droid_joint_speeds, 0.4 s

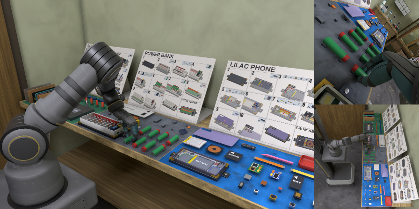R joints 33 48 64 110 -72 89 151, 440 17 17, 0 0 -100, 0 -100 0, 15, tips 13 25 105, 18 52 106, 3 52 106. Torso joints 489. Base. Camera -184 -594 494, 74 57 -37, 60 -80 -2

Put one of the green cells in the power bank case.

[0.03, -0.06, 0.05, 0.00, 0.05, 0.03, -0.05, 1.00, 0.000, 0.009, -0.003, 0.000, -0.008, -0.002, 0.000, -0.003, -0.002, 0.000, 0.000, 0.000, 0.000]
